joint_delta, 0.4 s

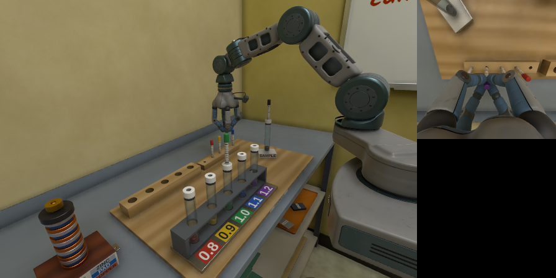R joints 51 -49 37 80 0 63 -45, 621 -143 133, 0 0 -100, 73 68 0, 7, tips 0 -13 156, 13 0 157, 0 13 157, -13 0 157. Torso joints 592. Base. Camera 131 575 424, 59 -72 -36, -78 -62 -6

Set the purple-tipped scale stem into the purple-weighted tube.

R515430365599500537555493t500513493i480500488m500480488r520500488 B500500500
